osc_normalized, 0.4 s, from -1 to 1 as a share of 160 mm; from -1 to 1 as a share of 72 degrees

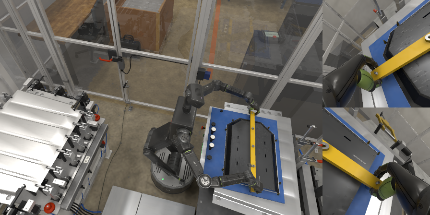R 623 -349 244, -1 -1 -100, 100 2 -1, 31, tips 15 22 124, 24 68 125, 7 68 125, -10 43 56, -22 42 51. L 616 362 245, -1 0 -100, -100 -1 1, 31, tips 15 -27 124, 24 -72 125, 6 -73 126, -10 -43 56, -22 -42 51. Base. Camera 58 -1062 1865, -13 61 -78, 97 25 3

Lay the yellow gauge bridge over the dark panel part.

[0.004, 0.002, 0.004, 0.000, 0.000, 0.000, -0.05, -0.008, -0.135, 0.014, 0.006, 0.125, 0.008, 0.001, 0.112, 0.009, 0.001, -0.014, 0.026, 0.002, -0.007, 0.008, -0.003, 0.003, 0.004, 0.000, 0.000, 0.000, -0.08, -0.002, 0.158, 0.014, 0.001, -0.107, 0.007, 0.001, -0.107, 0.009, 0.003, 0.010, 0.026, -0.004, 0.008, 0.021, 0.000, 0.000, 0.000]
